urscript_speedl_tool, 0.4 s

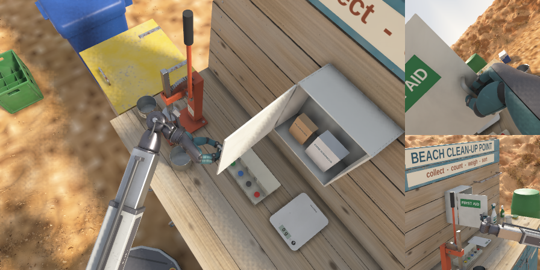R 82 855 347, 99 13 10, 10 1 -99, 0, tips 16 44 120, 20 62 122, 4 52 121, -12 56 118, -27 62 108. Camera 2191, 2 91 42, 100 -2 0

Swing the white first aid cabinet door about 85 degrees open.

speedl(in_tool([0.000, 0.002, -0.055, 0.02, 0.00, 0.00]), a=5)
rq_move(147)
set_thumb([-0.002, -0.052, 0.007])
set_index([0.000, 0.036, 0.001])
set_middle([0.002, 0.038, 0.005])
set_ring([0.000, 0.035, 0.002])
set_little([0.001, 0.027, 0.001])
